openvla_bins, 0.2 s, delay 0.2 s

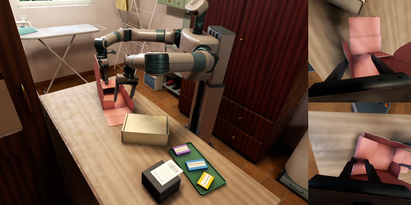R -339 -145 1420, 2 91 42, 46 36 -81, 43. L -198 -19 1288, -25 85 46, -87 0 -49, 91. Base. Camera 767, 6 -83 -55

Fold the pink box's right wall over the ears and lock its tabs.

128 128 128 128 128 128 86 125 128 127 127 128 128 166 128 128 128
